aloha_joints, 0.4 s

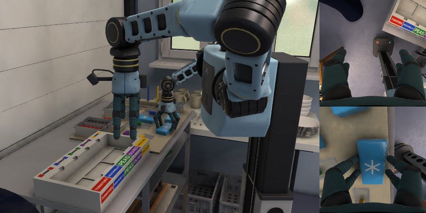R joints 80 118 -115 118 -103 58 32, 221 -505 35, 0 0 -100, -88 48 0, 61, tips 19 -39 131, 19 38 131, -19 38 131, -19 -39 131. L joints -11 131 33 127 -48 79 -42, 347 220 338, 0 0 -100, 0 -100 0, 112, tips 19 66 131, 19 -66 131, -19 -66 131, -19 66 131. Torso joints 787. Base. Camera 279 931 619, -2 -95 -32, -100 1 1
[-0.192, 2.283, 0.571, 2.210, -0.834, 1.380, -0.725, 1.00, 0.019, 0.066, 0.131, 0.019, -0.066, 0.131, -0.019, -0.066, 0.131, -0.019, 0.066, 0.131, 1.402, 2.063, -2.011, 2.066, -1.799, 1.014, 0.554, 0.55, 0.019, -0.039, 0.131, 0.019, 0.038, 0.131, -0.019, 0.038, 0.131, -0.019, -0.039, 0.131, 0.787, 0.000, 0.000, 0.000]

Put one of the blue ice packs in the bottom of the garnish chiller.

[-0.192, 2.283, 0.571, 2.210, -0.834, 1.381, -0.725, 1.00, 0.019, 0.066, 0.131, 0.019, -0.066, 0.131, -0.019, -0.066, 0.131, -0.019, 0.066, 0.131, 1.402, 2.064, -2.010, 2.066, -1.799, 1.014, 0.554, 0.33, 0.019, -0.007, 0.123, 0.019, -0.007, 0.115, -0.019, -0.007, 0.115, -0.019, 0.007, 0.115, 0.787, 0.000, 0.000, 0.000]
